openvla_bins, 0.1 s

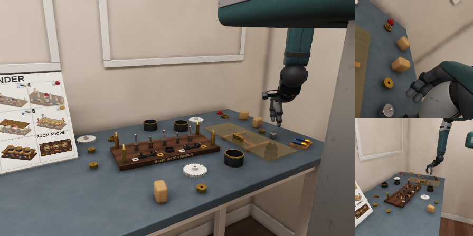R 383 10 983, 12 91 39, 10 -41 91, 31, tips 15 24 125, 23 70 126, 6 70 125. Base. Camera 385, 1 -95 -31

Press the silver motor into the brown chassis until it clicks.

129 129 129 128 128 129 86 128 128 128 128 128 128 128 128 128 128 128 128
